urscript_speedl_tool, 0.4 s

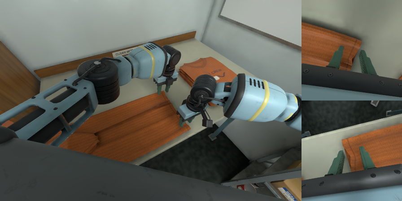R 157 485 260, -6 100 -3, -89 -7 -46, 38. L 68 486 451, -6 100 -3, 89 7 45, 40. Base. Head 12 52. Camera 1350, 0 78 62, 100 0 0

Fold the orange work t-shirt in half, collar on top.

speedl(in_tool([0.001, -0.009, 0.048, 0.00, 0.00, 0.00]), a=5) # right
rq_move(166) # right
speedl(in_tool([0.001, 0.013, 0.047, 0.00, 0.00, 0.00]), a=5) # left
rq_move(169) # left
set_base([0.000, 0.000, 0.000])
set_head([0.00, 0.00])
